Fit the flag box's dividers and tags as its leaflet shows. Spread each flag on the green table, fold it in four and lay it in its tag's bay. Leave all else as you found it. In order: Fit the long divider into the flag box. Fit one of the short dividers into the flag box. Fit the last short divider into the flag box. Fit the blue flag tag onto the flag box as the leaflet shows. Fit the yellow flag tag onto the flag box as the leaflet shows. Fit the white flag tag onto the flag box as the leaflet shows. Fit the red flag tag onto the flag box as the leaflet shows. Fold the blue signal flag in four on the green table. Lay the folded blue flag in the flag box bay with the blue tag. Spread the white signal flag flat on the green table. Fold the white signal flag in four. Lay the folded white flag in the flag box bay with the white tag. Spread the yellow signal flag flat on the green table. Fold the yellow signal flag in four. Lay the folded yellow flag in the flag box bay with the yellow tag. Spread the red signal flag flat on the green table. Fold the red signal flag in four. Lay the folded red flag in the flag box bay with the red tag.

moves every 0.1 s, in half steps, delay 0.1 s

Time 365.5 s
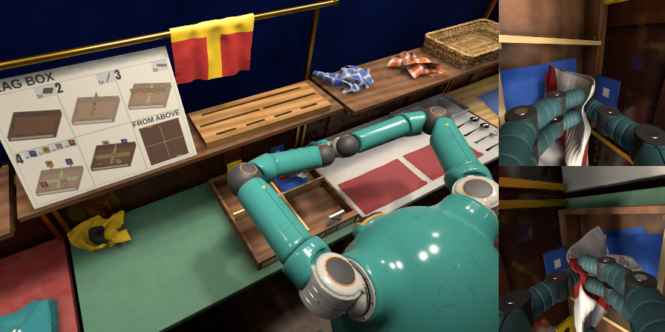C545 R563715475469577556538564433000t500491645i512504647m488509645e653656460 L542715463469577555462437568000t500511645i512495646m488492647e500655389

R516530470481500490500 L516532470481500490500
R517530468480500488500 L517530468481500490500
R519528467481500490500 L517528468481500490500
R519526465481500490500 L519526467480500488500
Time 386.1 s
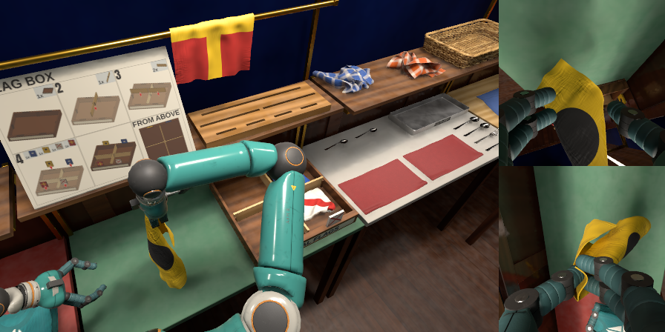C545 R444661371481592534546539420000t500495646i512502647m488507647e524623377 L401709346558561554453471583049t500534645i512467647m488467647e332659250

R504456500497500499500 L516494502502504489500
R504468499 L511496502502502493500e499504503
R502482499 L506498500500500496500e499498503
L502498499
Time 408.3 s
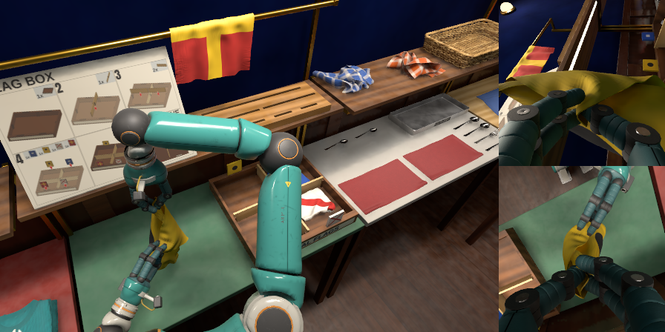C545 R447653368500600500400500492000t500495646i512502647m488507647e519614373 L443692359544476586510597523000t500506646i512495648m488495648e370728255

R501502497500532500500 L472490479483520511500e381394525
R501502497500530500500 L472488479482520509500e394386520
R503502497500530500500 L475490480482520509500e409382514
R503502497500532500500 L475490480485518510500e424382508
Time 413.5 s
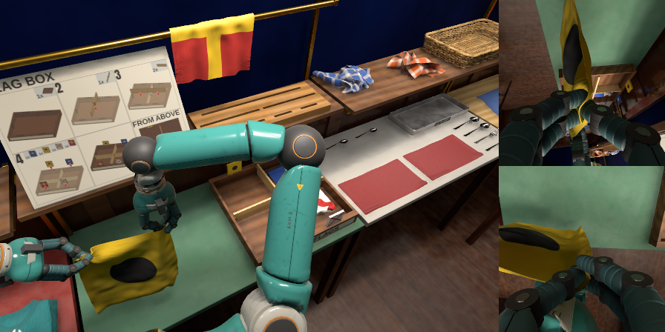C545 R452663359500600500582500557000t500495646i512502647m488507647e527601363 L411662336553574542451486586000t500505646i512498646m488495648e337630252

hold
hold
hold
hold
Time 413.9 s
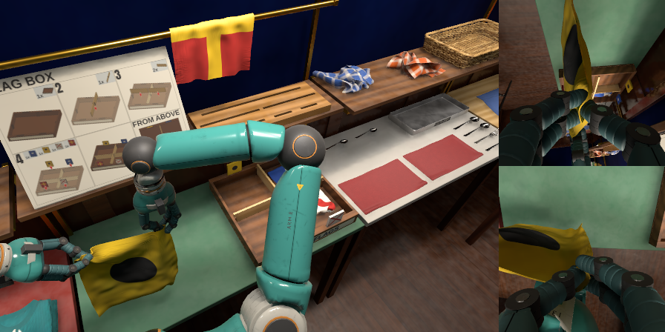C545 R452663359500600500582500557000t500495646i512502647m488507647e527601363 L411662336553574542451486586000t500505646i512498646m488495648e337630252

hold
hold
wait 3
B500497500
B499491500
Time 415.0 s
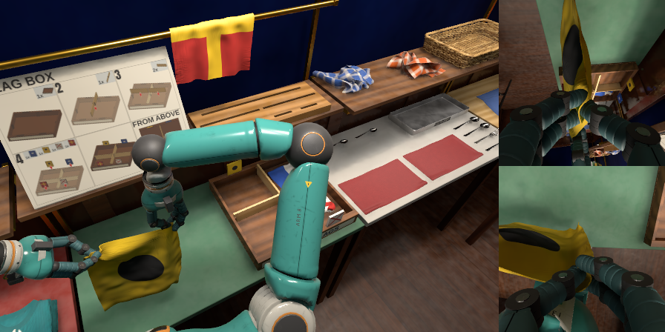C545 R459663362500600500582500557000t500495646i512502647m488507647e536601366 L419662339553574541452486586000t500505646i512498646m488495648e345630255

B495466499
B495466499
B496468499
B496472499
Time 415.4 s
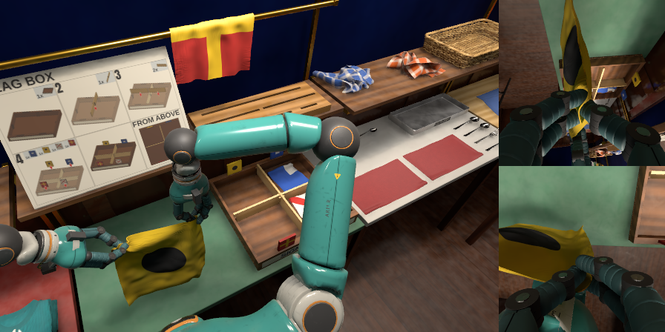C545 R473663367500600500583500556000t500495646i512502647m488507647e550601372 L433662345553574541452486587000t500505646i512498646m488495648e359630261

B497477499
B498483500
B499490500
hold
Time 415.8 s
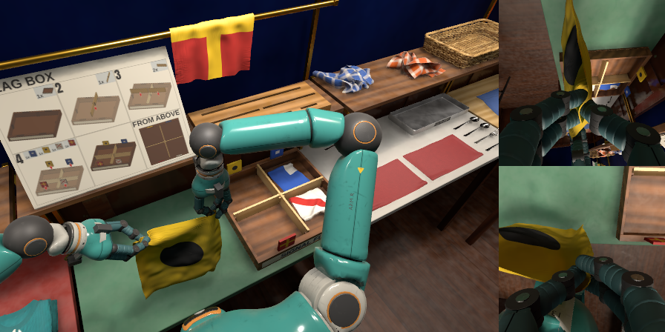C545 R482663371500600500583500556000t500495646i512502647m488507647e557601375 L442662348553574541452486587000t500505646i512498646m488495648e366630264

hold
B500500500
Re499510509
Re499524520
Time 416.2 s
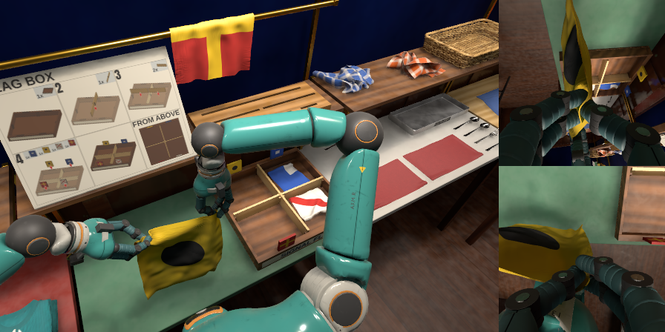C545 R482663371500600500583500556000t500495646i512502647m488507647e557602375 L441663348554574541452486587000t500505646i512498646m488495648e366630264

Re498536529
Re496538529
Re494538528
Re489540528
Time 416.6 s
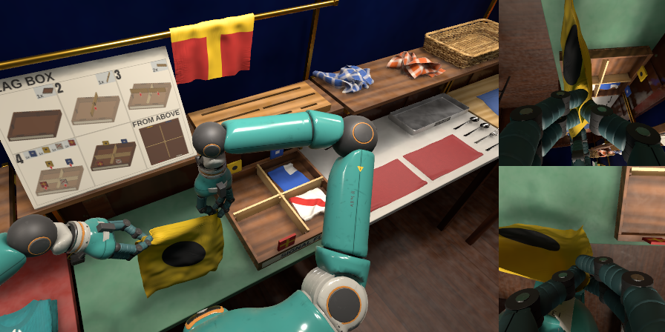C545 R482662371500600500583500556000t500495646i512502647m488507647e557610381 L442662348553574541452486587000t500505646i512498646m488495648e366629264

Re493540526
Re489542526
R502500499e488540524
Re491528516
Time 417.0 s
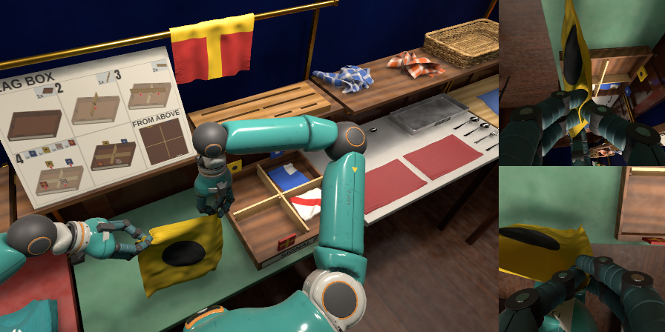C545 R482663371499600500583500556000t500495646i512502647m488507647e555619387 L442663348553574541452486587000t500505646i512498646m488495648e366630265

hold
R500500500
hold
hold
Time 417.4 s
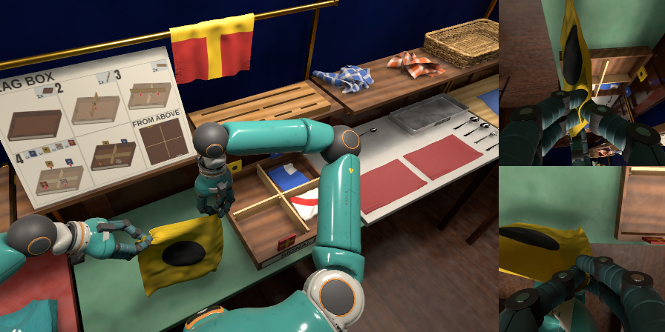C545 R483663371500600500583500556000t500495646i512502647m488507647e554620387 L442662348553574541452486587000t500505646i512498646m488495648e366630265

hold
hold
hold
hold
hold
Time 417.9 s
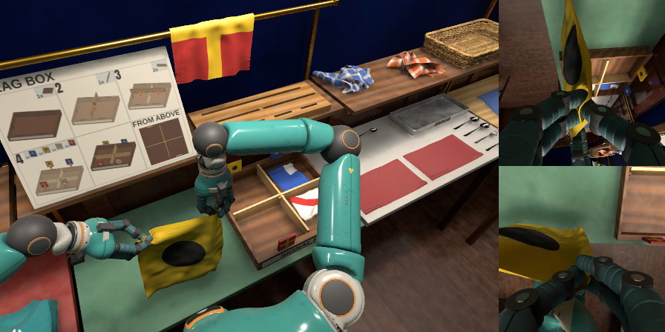C545 R483663371500600500583500556000t500495646i512502647m488507647e554620387 L442662348553574541452486587000t500505646i512498646m488495648e366630265

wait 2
R504510494502494499500 L499510492499500503500
R508518488502488499500 L499520481498498505500
R512522487503486501500 L498524477498498505500
R512522487503486501500 L498522477498500505500
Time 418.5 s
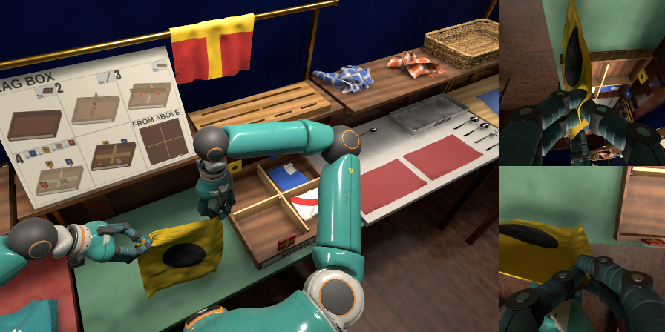C545 R484665369500600501579500561000t500495646i512502647m488507647e556621388 L442665346551575541452486586000t500505646i512498646m488495648e366630262

R512524487503486501500 L498522479496500506500
R510522487503486501500 L499522481496498506500
R505512492 L499514487
R503504497
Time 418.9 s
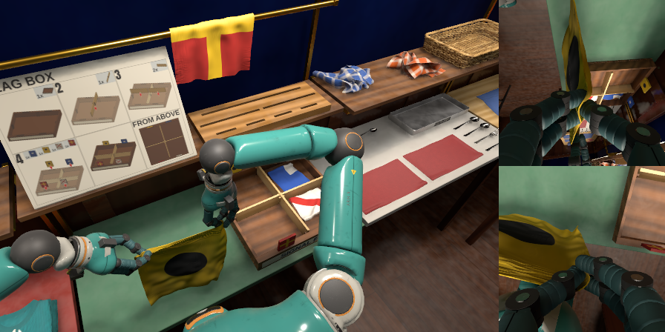C545 R486670367499600503573499569000t500495646i512502647m488507647e557623388 L441670342548578540451486586000t500505646i512498646m488495648e366630260

hold
hold
R501514497500498500500 L499514498499500503500
R502528495503496501500 L500528494
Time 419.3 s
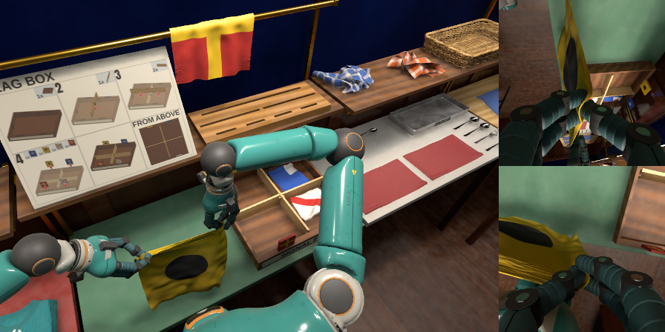C545 R486670367498600503573499569000t500495646i512502647m488507647e557623388 L441670341548578540451486586000t500505646i512498646m488495648e366630260

R504542494504494500500 L499542492498500505500
R503550497505494502500 L498550494496498506500
R498554507503496503500 L495552504498498507500e498506511
R492552518503498503500 L489550515500500506500
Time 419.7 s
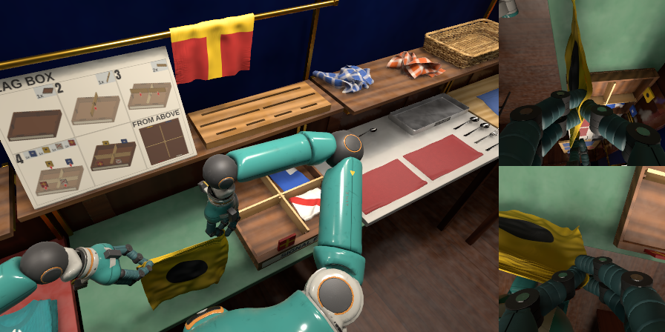C545 R486680366497600506570498572000t500495646i512502647m488507647e558627390 L441680340545581538451486586000t500505646i512498646m488495648e365633262

R486548529506500504500 L482548526502500506500
R481546535506502504500 L479548534502498506500
R480546538506504504500 L478546537503498507500
R482548537506504504500 L477546539503498507500
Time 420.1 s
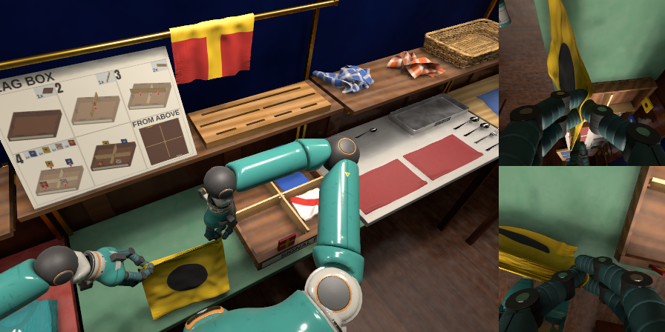C545 R483690372494599509570497571000t500495646i512502647m488507647e557633392 L438690346542582540451483586000t500505646i512498646m488495648e365637267

R480546538506504504500 L478546537503500507500
R480546538508504503500 L478546537502500506500
R480546538 L476546537502498506500
R481546540506502504500 L476546537505498507500e504516526
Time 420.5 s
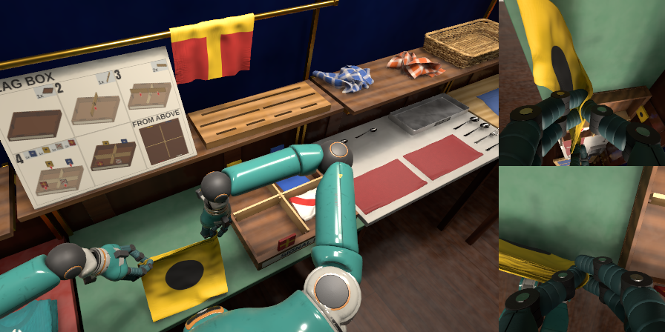C545 R478700379492599514572496569000t500495646i512502647m488507647e554638394 L433700354538583541452480585000t500505646i512498646m488495648e364642273

R481548540506504504500 L478546537505498507500
R480546538506504504500 L478546537503498507500
R482548537506504504500 L476548537502498506500
R481546540506504504500 L476544537502498506500
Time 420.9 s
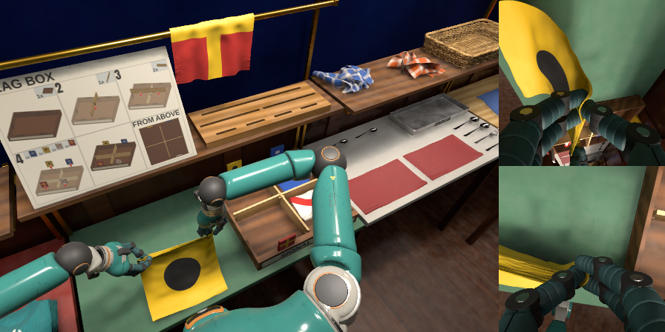C545 R474710387490598517574496567000t500495646i512501647m488507647e552644395 L429710362534583544452475584000t500505646i512498646m488495648e365646278

R482546541503508503500 L476546537
R480546542501512502500e482522505 L475544540498500505500
R479544540498516501500e478520504 L473542541495498504500
R478542543496518501500 L473542541494498502500
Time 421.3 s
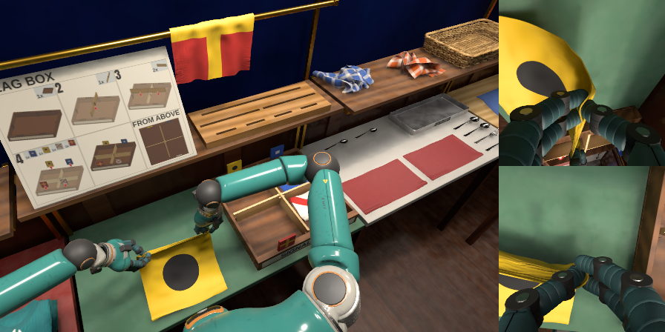C545 R470720395490598519578496562000t500495646i512502647m488507647e548650396 L424720370532584543453475585000t500505646i512498646m488495648e366652285

R478542543496518501500 L473542541494498500500
R480544542496518501500 L475542540492498501500
R481544544494520502500 L475542542493498503500
R479544545494520500500 L475542542493498503500e519522538
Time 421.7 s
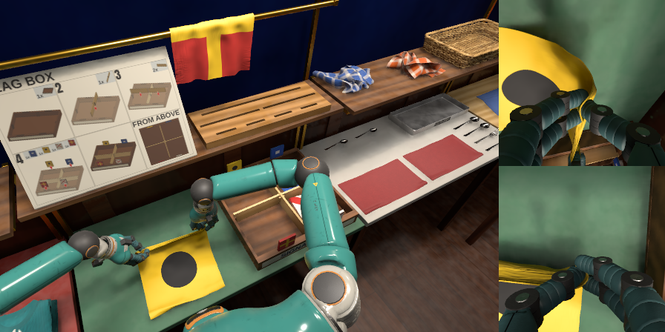C545 R465729404491598517586499551000t500495646i512502647m488506647e543656397 L419729378532587539452479585000t500505646i512498646m488495648e369658292

R478544543496518500500 L475544540492498501500e521522537
R478542543496518501500 L475542540494498500500
R480544542494520502500 L475542540494498500500
R480542542494520500500 L475538540492500501500
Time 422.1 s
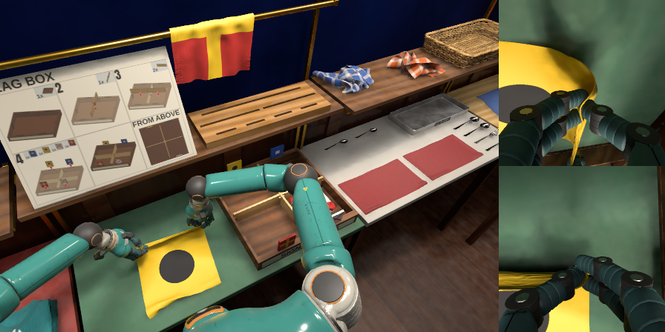C545 R460738412493599514592501539000t500495646i512502647m488506647e536663396 L414738387531588535452484586000t500505646i512498646m488495648e374664300

R481536540493522498500 L478536537491500499500
R483528534491524499500 L480528531490498497500
R487520528490524497500 L482520526490498497500
R490516525490522495500 L486514520490500497500
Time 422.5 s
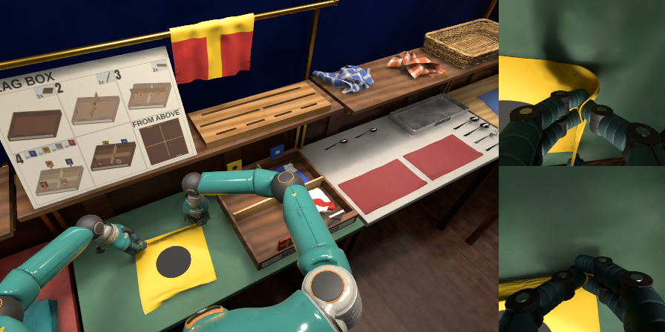C545 R456745420495600508597503523000t500495646i512502647m488506647e527668394 L410745394533590528451490587000t500505646i512498646m488495648e380670308

R490512519492518497500 L489510517492500497500
R492508514495512498500 L492508512494500496500
R497504508497506499500 L496506506
L499502503498498501500
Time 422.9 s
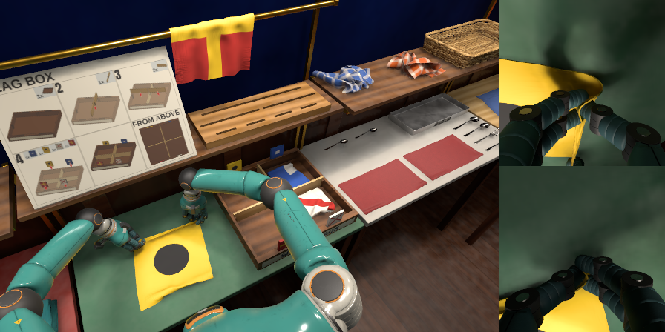C545 R454748423499600503599501512000t500495646i512502647m488506647e521671392 L408747397536590523451497587000t500505646i512498646m488495648e384673312

hold
L500498500
R502500499 L499498498
R505492492503496501500 L503492492503500503500
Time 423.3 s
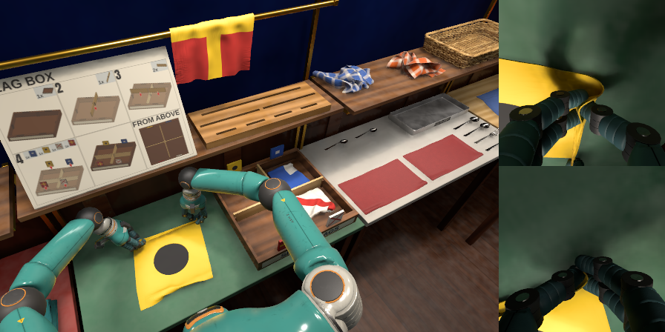C545 R454748423499600503599501512000t500495646i512502647m488506647e522671392 L408747397535591523451497587000t500505646i512498646m488495648e384673312

R511484483507488502500 L511486483506500504500
R513476473510482505500e543470516 L516478475510500505500e466468468
R517472466512480504500 L519474467511500506500
R520468462513478506500 L522468463512500508500
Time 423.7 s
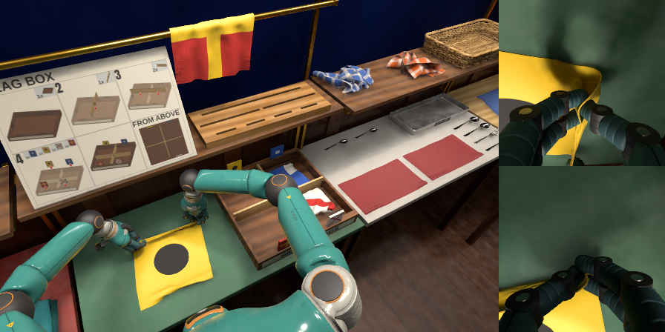C545 R456744419496600508598502521000t500495646i512502647m488506647e530665395 L411743393532590528451490586000t500505646i512498646m488495648e378667306

R523464459512476504500 L525466460511502506500
R526458456509478501500 L526460458508502505500
R525452454504480499500 L528452455504500505500
R526448451502480499500 L529448452500498506500
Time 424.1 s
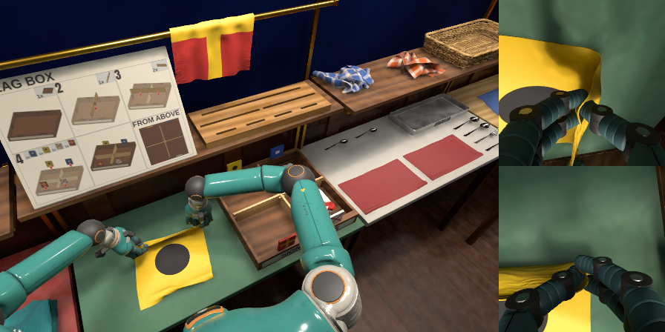C545 R461736410492598516593502537000t500495646i512501647m488506647e540659396 L416735385528589535452481586000t500505646i512498646m488495648e372658298

R526448451503480497500i500493497 L529446452
R528446451503480497500 L529446452500500504500e490452474
R526446451501480497500 L526448451500500504500
R527448453501482497500e525460497 L526446451500500506500
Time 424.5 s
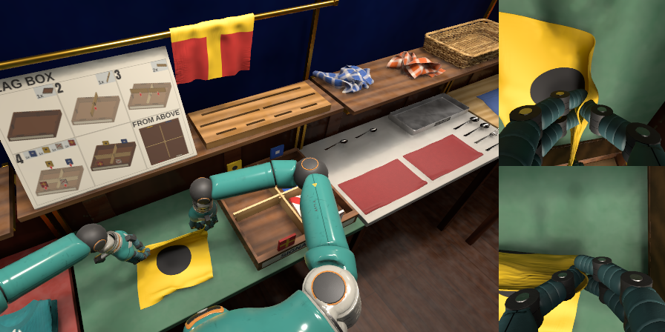C545 R467724400491598517586499551000t500495646i512501647m488506647e547651396 L422724374524590536452479585000t500505646i512498646m488495648e370649292

R529448452503482497500 L528448451500500506500
R529446452503480497500 L529446452
R526446451501480497500 L529446452500500504500
R527446453498486494500 L527446453495498504500
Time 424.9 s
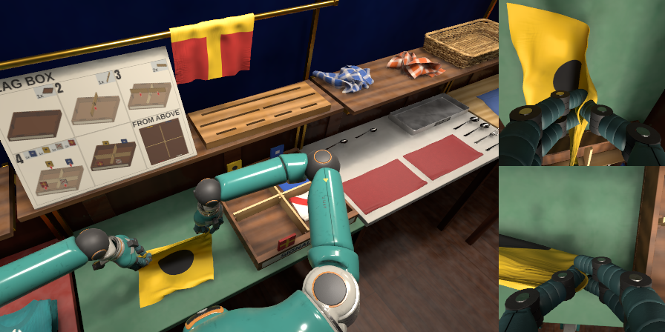C545 R473712389490598518578497562000t500495646i512501647m488506647e552644395 L428712364520591536452477585000t500505646i512498646m488495648e368641287

R526444456493490494500 L526444456490498502500e506456489
R524444456491494493500 L525444458487500499500
R524444456489496494500 L525444458487500499500
R524442456489496494500 L524442456487500499500
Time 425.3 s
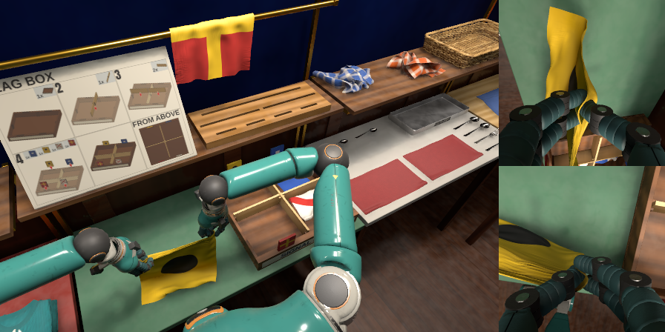C545 R478700379493599513574496567000t500495646i512500647m488506647e554637394 L433700354519593531452482586000t500505646i512498646m488495648e370633284

R526442456489494494500 L526442456487500499500
R526442456489494494500 L526442456486500497500
R524442456488496492500e506466489 L525442458484500498500
R525442458488496492500e506464487 L525442458485500499500
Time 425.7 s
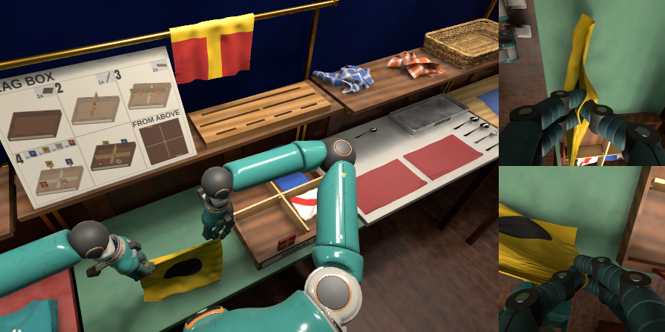C545 R484688370497600505571498570000t500495646i512500647m488506647e556630391 L439688345520595522451490587000t500505646i512498646m488495648e371626282

R525442458489496494500 L526444456485500499500
R527450453486496492500 L527450453484500498500
R528456451486496492500 L529456452481500496500e513470499
R528470451484498491500e502486493 L530470450480500497500e514474503
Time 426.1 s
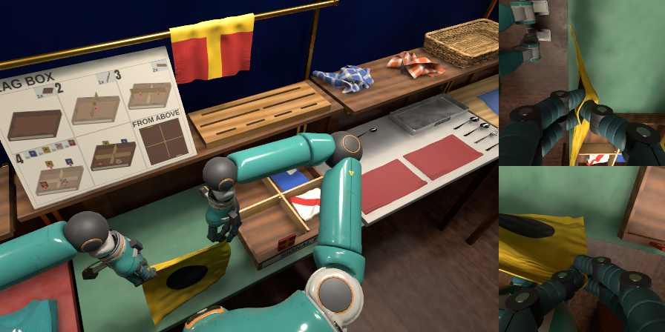C545 R489677360502600497569501572000t500495646i512501647m488506647e558624389 L444677335521597512451500587000t500505646i512498646m488495648e374620281

R526480451484500491500 L531480452478500500500e514478509
R523494459484500491500 L525492458480500499500
R518490469489500494500 L518490469487502499500
R511494483492500497500 L511496483491502499500
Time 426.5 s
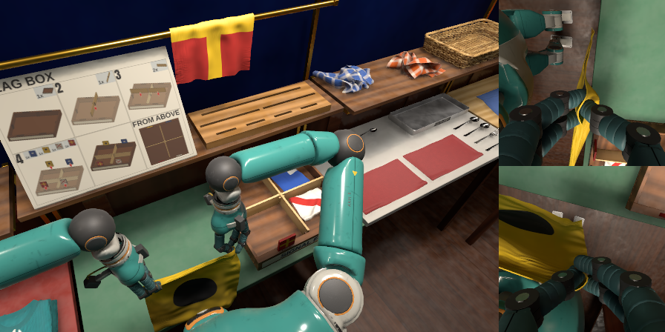C545 R495673350508599487569504572000t500495646i512501647m488506647e558623389 L450673325521598500451511586000t500505646i512498646m488495648e376617283

hold
L500500500
hold
hold
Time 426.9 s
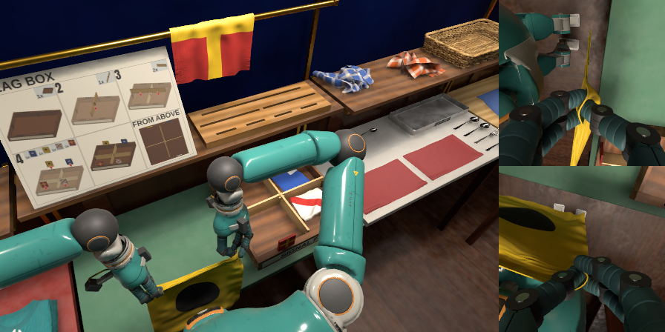C545 R496672349509598485569505572000t500495646i512501647m488506647e558624388 L451672323521598497451513586000t500505646i512498646m488495648e376617283

hold
hold
R498514501 L499514503
R498530501500498500500 L499528503
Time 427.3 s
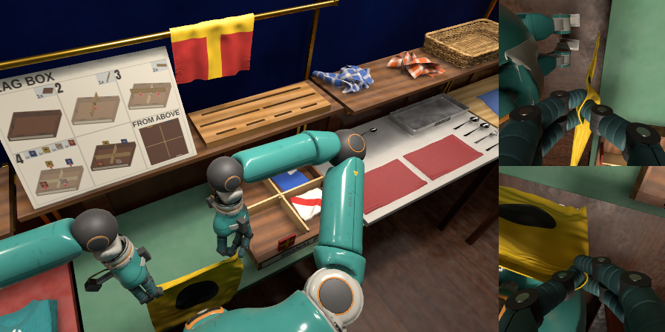C545 R496672348509598485569505572000t500495646i512501647m488506647e558624389 L451673323521598497451513586000t500505646i512498646m488495648e376617283

R501544502500496500500 L500542500
R501550502498496501500 L500550500
R499556503498496501500 L499556503e494516513
R498558505501494502500 L498558505
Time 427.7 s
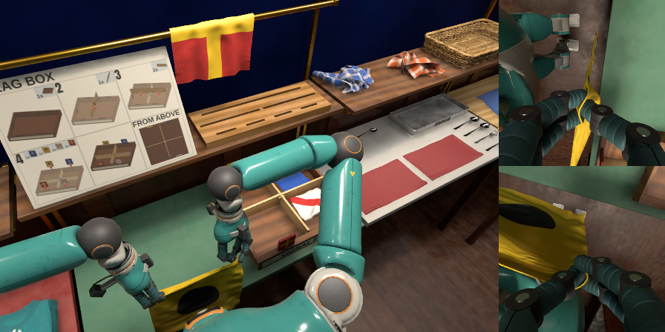C545 R496682348509598484567506574000t500495646i512501647m488506647e558629391 L451682323521598497451513586000t500505646i512498646m488495648e375621285

R492552514503496503500 L492552514504500500500
R486544525508498503500 L486544525509500501500
R480536536511498506500 L479536534513500499500
R476532544512500508500 L474532542515500501500
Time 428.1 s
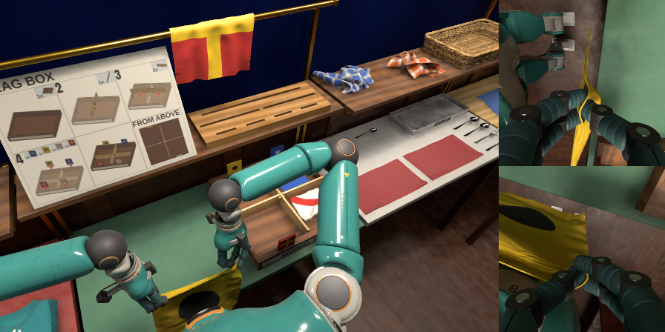C545 R494692352507599489565504576000t500495646i512500647m488506647e557633392 L449692327521598501451510587000t500505646i512498646m488495648e373626287

R475532546514500508500 L472530545518500502500
R475532546514500508500 L472530545518500502500
R475532546514500509500 L472530545517500500500e493514492
R475532546514500508500 L472530545517500500500e493516494
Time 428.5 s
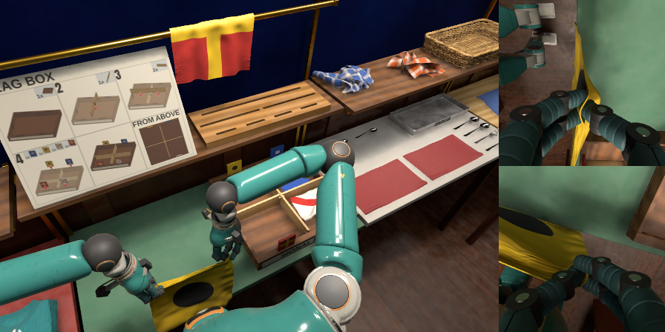C545 R488698362502600498565501576000t500495646i512500647m488506647e556637393 L444698336521597513451499587000t500505646i512498647m488495648e371630285

R475532546511504506500 L472532545513500501500
R474536544508506505500 L472536543511500500500
R475534546507508506500 L474534544511500500500
R476536544507508506500 L474534544509500501500
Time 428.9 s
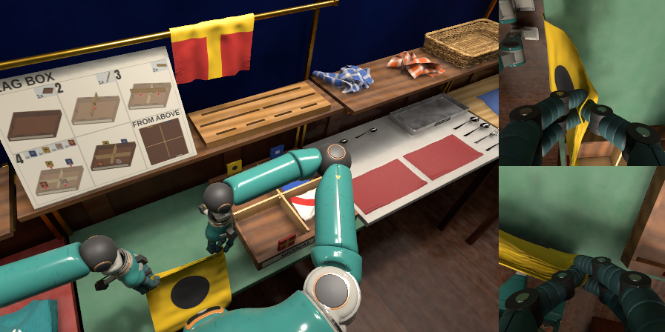C545 R483705371497600505567498574000t500495647i512500647m488506647e554641394 L438705346521595522451490587000t500505646i512498647m488495648e369635285

R476536544507508506500e491516504 L474536542509500501500
R476536544507508506500e488514502 L474536542509500501500
R477536545508508505500 L474536544509502501500
R477538545508506503500 L474536544509502501500
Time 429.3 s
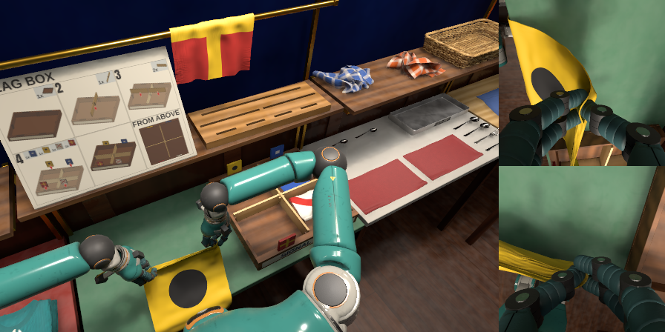C545 R478712380494599510572497570000t500495647i512500647m488506647e553644395 L433712355521594528452485586000t500505646i512498647m488495648e369640287

R474538544506506504500 L474538542509500501500
R474536544507508506500 L474536542511500500500
R476536544507508506500 L474536542511500500500
R476538544506508504500 L474536544508500499500e502520512
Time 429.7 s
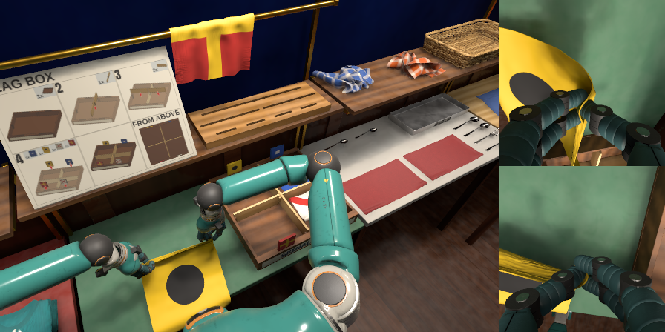C545 R473719389492599515575497566000t500495647i512501647m488506647e550649396 L428719364521591534452479585000t500505645i512498647m488495648e369646289

R477538545503512503500 L474536544
R475536546499518503500 L474536544501502497500
R477538545496520501500 L474536542498500494500
R476534544496520501500 L472532543496500495500
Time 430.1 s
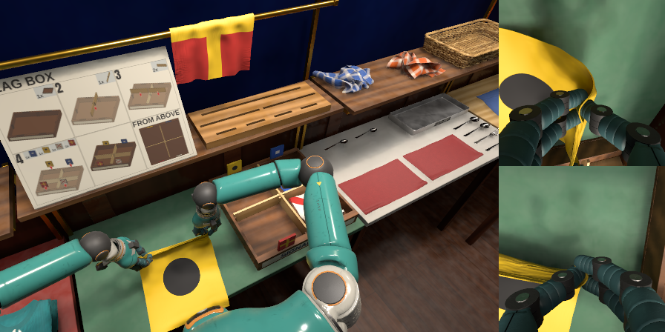C545 R467727398492598516582498558000t500495646i512501647m488506647e545654397 L423727373523590536452478585000t500505645i512498647m488495648e370651293

R476534544496520501500 L474532542496500495500
R476534544496522501500 L475534542496500495500
R476534544494522502500e467520498 L475534542496500495500
R476534544494520500500 L474534542496500495500
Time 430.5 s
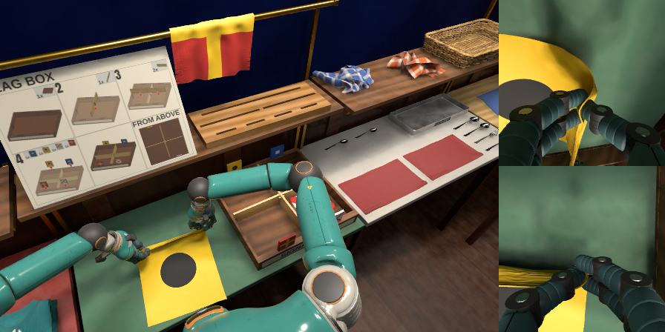C545 R462734407493599513590500544000t500495646i512501647m488506647e538660396 L418734382527590533451484586000t500505645i512497647m488495648e373658299

R476534544496520500500 L474532542496500495500
R477534541496520501500 L475534542496500495500
R477530541494522500500 L477532539494500496500
R478530538491522499500 L478528537494500496500
